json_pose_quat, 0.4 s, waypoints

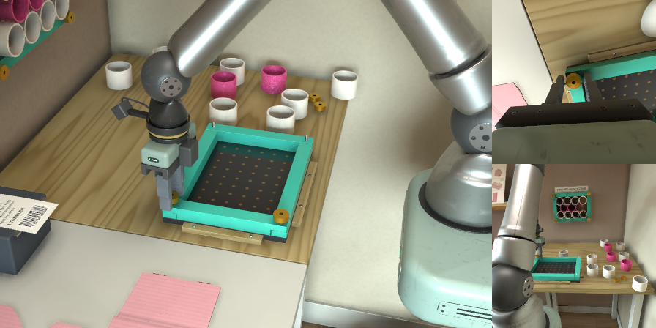R 529 119 50, 0 0 -100, -12 -99 0, 35. Camera 203 1016 747, 18 -81 -55, -97 -23 3
{"arm": {"position": [0.529, 0.119, 0.050], "rotation": [0.001, 0.998, -0.060, -0.001], "gripper": 0.035}}

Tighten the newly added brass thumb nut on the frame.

{"arm": {"position": [0.529, 0.120, 0.050], "rotation": [0.000, 0.999, -0.053, -0.001], "gripper": 0.019}}
